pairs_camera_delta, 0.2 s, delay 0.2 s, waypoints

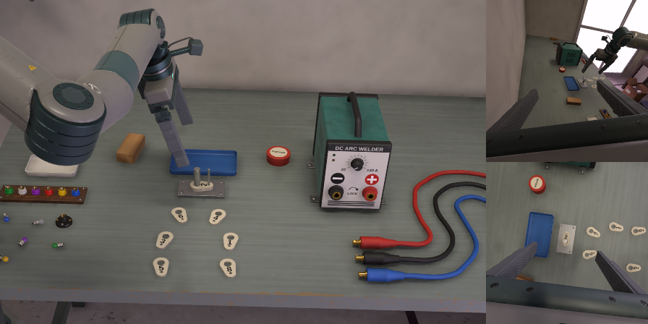R -120 -47 1480, 25 75 62, 0 64 -77, 128. L -446 -380 1633, 86 52 -5, -20 24 -95, 128. Camera 964, 3 -81 -58

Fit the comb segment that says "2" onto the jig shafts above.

R: position x=-1 y=+0 z=+0 rotation rx=-0.5 ry=-0.4 rz=+0.7 | L: position x=+0 y=+0 z=+0 rotation rx=+0.0 ry=+0.1 rz=-0.1
